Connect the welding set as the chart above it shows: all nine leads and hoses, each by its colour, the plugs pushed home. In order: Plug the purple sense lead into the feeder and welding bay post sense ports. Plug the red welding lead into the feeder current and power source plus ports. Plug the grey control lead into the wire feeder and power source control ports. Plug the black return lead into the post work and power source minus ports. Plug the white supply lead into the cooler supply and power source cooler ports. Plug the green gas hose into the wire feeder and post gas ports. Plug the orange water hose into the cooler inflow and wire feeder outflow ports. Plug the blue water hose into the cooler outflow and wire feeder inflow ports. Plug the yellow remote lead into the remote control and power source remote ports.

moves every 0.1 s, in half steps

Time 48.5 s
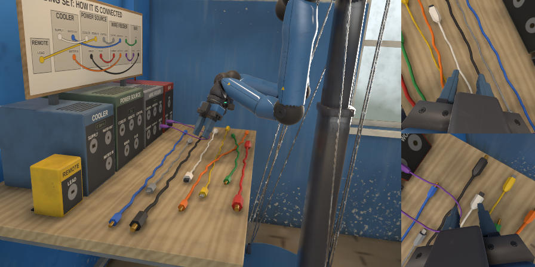C516 R523585636475586544587500550039e616546619 L504585546465587464428500569039e574549509

R559502490500536500500 L544502412498466500500
R559504490500538500500 L542504416498466500500
R557508489500538500500 L541506418500466500500
R555512491500538500500 L538510423500468500500
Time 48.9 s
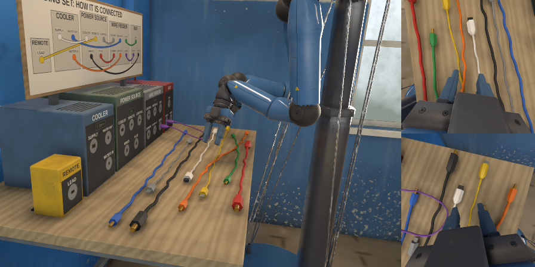C516 R534586634486586549596500527039e620544623 L512586530474587457414500550039e584547499

R553516491500536498500 L537516427498472500500
R549520490500536498500 L535520432498472500500
R547522491500536500500 L534520434500474500500
R541520492500532500500 L529518443500478500500
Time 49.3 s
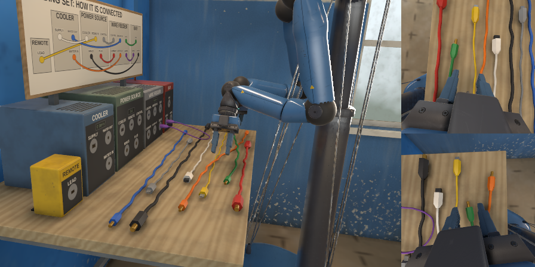C516 R547591632502586551600500496039e622543625 L521591512485587452404500529039e594545495

R533516493498526500500 L524514455500482500500
R522510496498518500500 L516510468500486500500
R514506497500510500500 L511506482498492500500
L504504491
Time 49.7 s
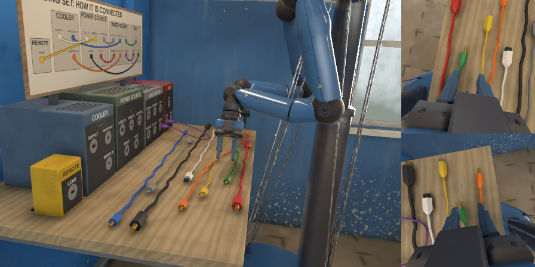C516 R551593631507586550599501485039e623543626 L525593506489586451402500520039e599543494

hold
R500500500
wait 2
B498505500
B496512500
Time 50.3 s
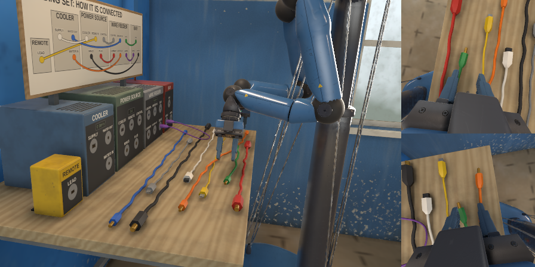C516 R551593631507586550599500484039e623543626 L525593506489586450402500520039e600543494

R500498498500502500500 B493521500
L501500494502498500500 B490529500
B488535500
B487539500
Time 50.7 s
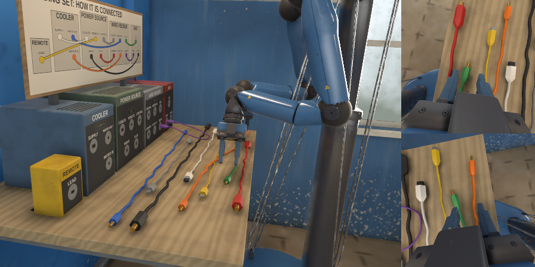C516 R553593618508587549599500484039e625543613 L526593493490586451402500519039e601543482

B486541501
R500500500 B486542500
B487541500
B488537500
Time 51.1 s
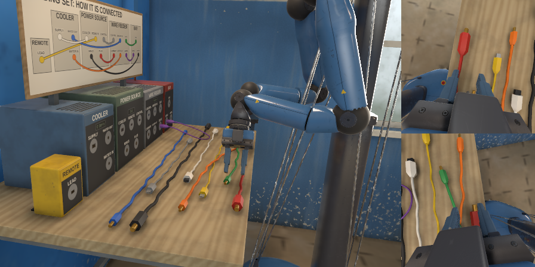C516 R556593601508586550599500484039e627543593 L529593476490586451402500519039e604543462

B489532500
B491527500
B493520500
B496512500
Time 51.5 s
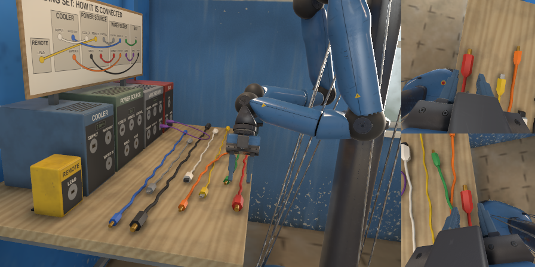C516 R558593585508586550599500484039e629543580 L531593460490587451402500519039e606543449

hold
hold
R498508513 L498504498 B500500500
R500514520500502500500 L498514488
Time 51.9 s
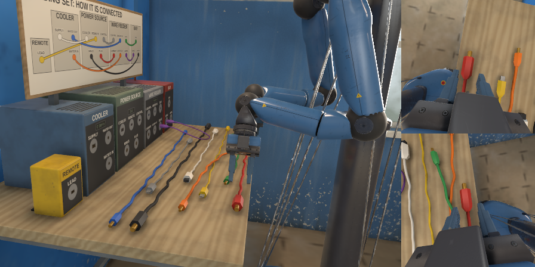C516 R558593585508586550599500484039e629543579 L531593459490587451402500519039e606543448

R501524526500504500500 L497526474
R500532533 L495536466
R500536533500502500500 L497540472
R501538526 L497538482
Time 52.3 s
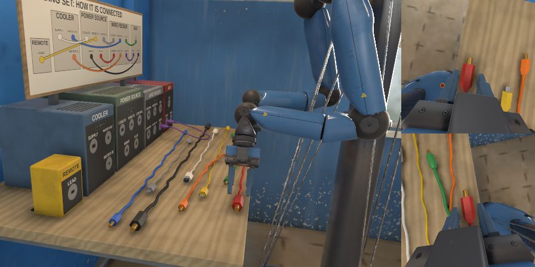C516 R558600592509587549598500481039e631543574 L530601453490587451402500519039e609543451

R501532516 L498530490
R502522508 L499520494
R500512502500500500500 L499510496
hold
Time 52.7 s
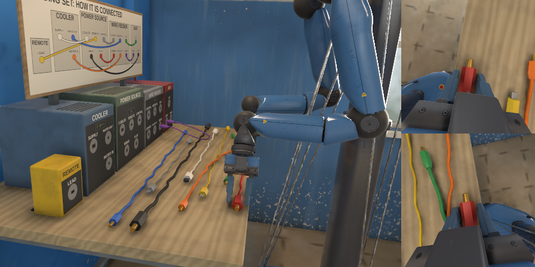C516 R558606594509587549598500481039e631543573 L530606451490586451402500519039e609543452

hold
R500498500500500500461 L500500500500500500461
hold
hold
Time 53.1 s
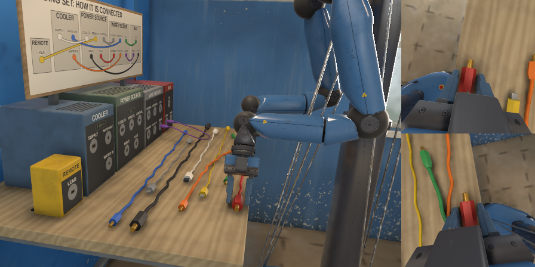C516 R558606594510587549598500481037e631543572 L530606451490586451402500519039e609543452

hold
hold
hold
hold
hold
